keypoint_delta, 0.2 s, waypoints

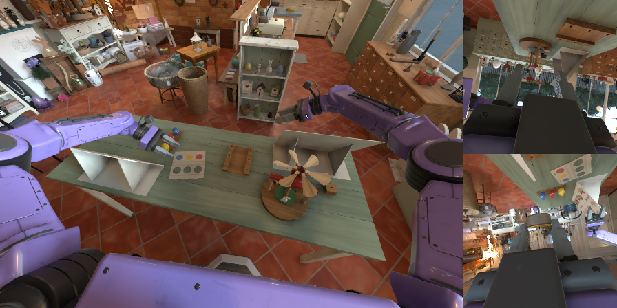R 217 424 547, -76 59 29, -35 1 -94, 36. L -253 513 431, 79 59 -16, 20 0 98, 52. Base. Camera 1530, 0 78 62, 100 0 0

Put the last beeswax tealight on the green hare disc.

R558496475486501477500501484 L500500500 B500500500
